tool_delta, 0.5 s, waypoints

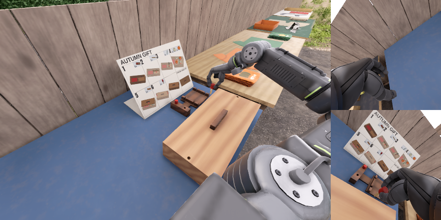R 216 334 523, -4 100 3, -65 -5 75, 10, tips 13 30 103, 19 52 105, 5 53 104, -9 35 47, -18 35 43. L -499 313 -201, 0 100 0, 89 0 -45, 44, tips 13 -11 105, 17 -67 105, 3 -68 105, -11 -68 102, -24 -70 92. Base. Head -40 43. Camera 505, 0 68 73, 100 0 0

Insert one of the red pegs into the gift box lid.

R384419506500499504490t502515494i499492497m500494497r500500500l500500500 L500500500500500500501t500500500i500500500m500500500r500500500l500500500 B500500500
